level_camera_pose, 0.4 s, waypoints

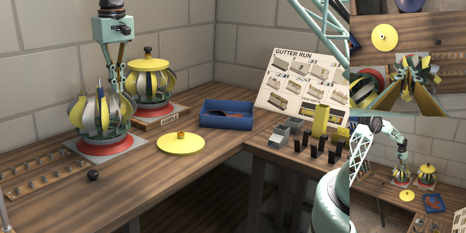R -207 359 1156, 0 100 0, -81 0 -59, 0. Base. Camera 1371, 0 38 92, 100 1 0
R448590539500600500419500441000 B500500500

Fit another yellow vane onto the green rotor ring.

R449593540497600498419497441000
